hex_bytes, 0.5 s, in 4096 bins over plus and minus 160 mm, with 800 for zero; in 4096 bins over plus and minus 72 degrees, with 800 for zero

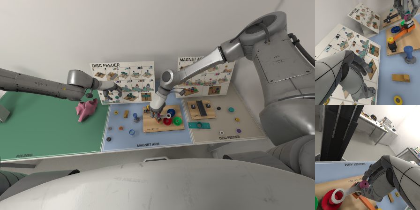R 3 562 297, -1 100 0, -65 0 -76, 18, tips 16 32 134, 27 67 136, 7 65 135, -11 47 60. L -282 561 427, 1 100 0, -81 0 -58, 41, tips 14 -22 134, 25 -79 136, 7 -80 135, -11 -43 71. Base. Head -5 57. Camera 693, 0 84 54, 100 0 0

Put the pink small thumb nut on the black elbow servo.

7F9807824800800800F9E8008008008008008008008008008008008008008008008008008009A4800800800800800800800800800800800800800800800800800
